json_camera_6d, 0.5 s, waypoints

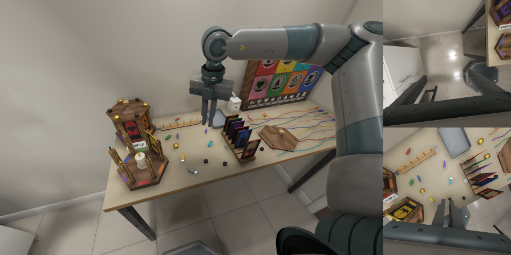R 61 -21 519, 0 74 67, 93 25 -27, 13. L -626 65 271, 0 74 67, 96 -19 20, 128. Base. Head -16 42. Camera 527, 0 -74 -67
{"right": {"position": [0.061, -0.021, 0.519], "rotation": [0.373, -0.622, 0.688, 0.928, 0.253, -0.274], "gripper": 0.013}, "left": {"position": [-0.626, 0.065, 0.271], "rotation": [-0.276, -0.644, 0.714, 0.961, -0.186, 0.204], "gripper": 0.128}, "base": [0.000, 0.000, 0.000], "head": [-0.279, 0.733]}

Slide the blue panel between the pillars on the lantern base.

{"right": {"position": [0.178, -0.017, 0.542], "rotation": [0.855, -0.348, 0.385, 0.519, 0.573, -0.634], "gripper": 0.014}, "left": {"position": [-0.625, 0.065, 0.271], "rotation": [-0.276, -0.644, 0.713, 0.961, -0.184, 0.205], "gripper": 0.128}, "base": [0.000, 0.000, 0.001], "head": [-0.278, 0.733]}
